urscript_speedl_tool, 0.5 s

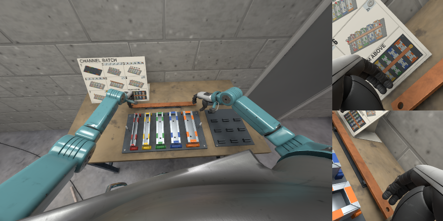R 195 546 418, -11 99 4, -53 -9 84, 46, tips 15 16 124, 21 76 125, 4 77 125. L -235 589 474, -1 100 5, 5 5 -100, 46, tips 15 -16 124, 21 -77 126, 4 -78 125. Base. Head -15 55. Camera 638, 0 82 57, 100 0 0

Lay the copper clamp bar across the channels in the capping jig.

speedl(in_tool([-0.065, 0.122, 0.087, 0.05, -0.17, 0.90]), a=5) # right
rq_move(133) # right
set_thumb([0.000, -0.008, 0.002]) # right
set_index([0.002, 0.007, 0.002]) # right
set_middle([0.000, 0.003, 0.000]) # right
speedl(in_tool([0.002, -0.001, 0.003, 0.00, 0.00, 0.00]), a=5) # left
rq_move(133) # left
set_thumb([0.000, 0.000, 0.000]) # left
set_index([0.000, 0.000, 0.000]) # left
set_middle([0.000, 0.000, 0.000]) # left
set_base([0.000, 0.000, 0.000])
set_head([0.00, 0.00])
